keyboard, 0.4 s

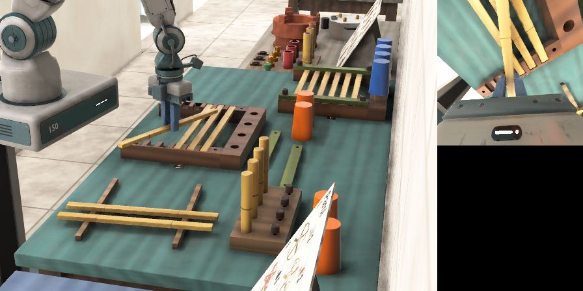R -119 673 1690, 0 100 -1, 74 0 -68, 17. Base. Camera 1542, 0 40 92, 100 0 0

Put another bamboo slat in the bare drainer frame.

> d12 f6 w75 q16 x17
